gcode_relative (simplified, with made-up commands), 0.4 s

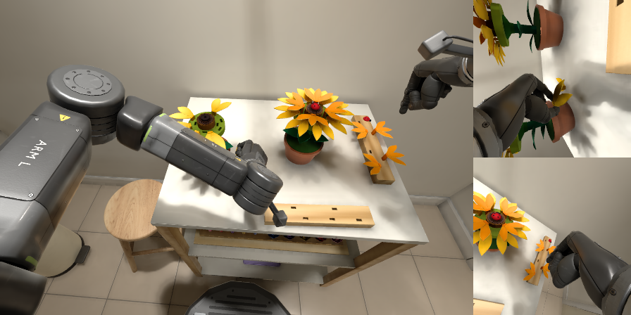R 490 -321 1047, 0 0 -100, 100 -7 0, 0, tips 21 44 80, 17 48 125, 6 43 74, -10 40 66, -22 39 60. L 448 34 865, 39 59 -71, -83 56 2, 3, tips 15 -34 124, 16 -58 125, 6 -44 72, -10 -40 64, -22 -39 58. Base. Head 5 49. Camera 96 4 1358, 61 5 -79, 8 -100 -1

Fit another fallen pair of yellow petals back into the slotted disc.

T1 G91 G1 X0.1 Y-0.3 Z-0.2
T2 G91 G1 X12.7 Y-13.4 Z87.2 A-8.1 B5.6 C8.1 S0.2
